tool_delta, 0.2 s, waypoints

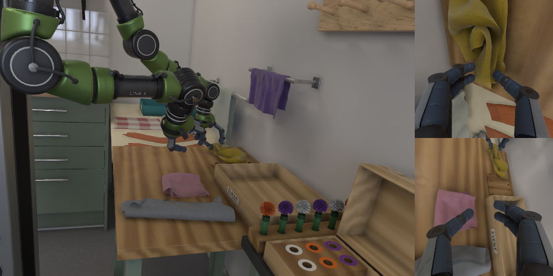R -20 299 949, 33 65 68, 79 -59 18, 35, tips 0 -27 146, 12 25 147, -12 26 147. L 79 417 1371, 51 85 12, -83 53 -20, 31, tips 0 24 146, 12 -23 147, -12 -23 147. Camera 455, 3 28 96, 99 -10 0

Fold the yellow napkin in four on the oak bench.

R499500500500500500501t500500500i500499500m500500500 L500500504500500500491t500493498i500505499m500504499
